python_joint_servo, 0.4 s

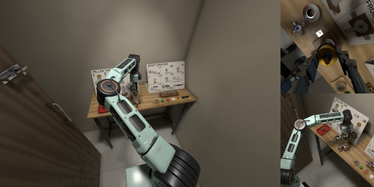R joints -39 72 -83 72 -109 -89 -103, 633 32 139, 0 1 -100, 94 -33 0, 47. Torso joints 369. Base. Camera 1 118 673, 73 -15 -67, -20 -98 0
arm.servo_j([-0.679, 1.256, -1.452, 1.259, -1.901, -1.560, -1.794])
arm.gripper.move(0.047)
torso.move(0.369)
base.move(0.000, 0.000, 0.000)

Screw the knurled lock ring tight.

arm.servo_j([-0.676, 1.303, -1.516, 1.245, -1.840, -1.611, -0.920])
arm.gripper.move(0.037)
